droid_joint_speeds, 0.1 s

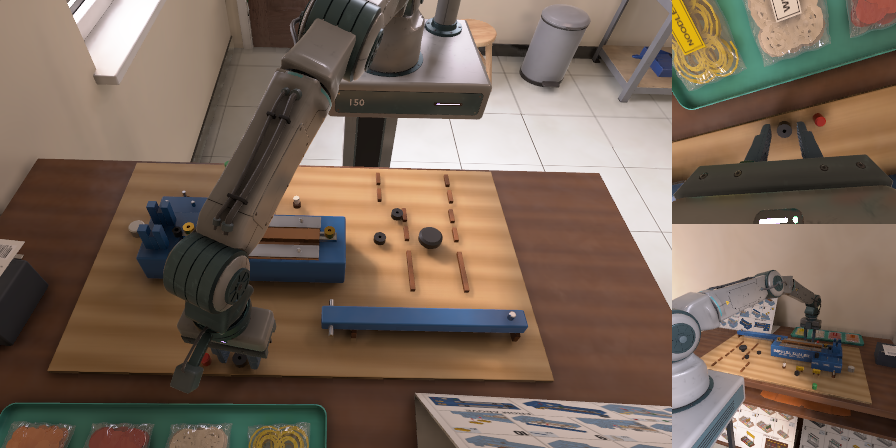R joints 16 73 -14 41 15 67 -15, 725 -250 29, 0 0 -100, -19 -98 0, 36. Torso joints 531. Base. Camera 978 -125 646, -63 2 -77, 0 100 3

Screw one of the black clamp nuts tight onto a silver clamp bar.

[0.00, 0.00, 0.00, 0.00, 0.00, 0.00, 0.00, 0.96, 0.000, 0.000, 0.000, 0.00]
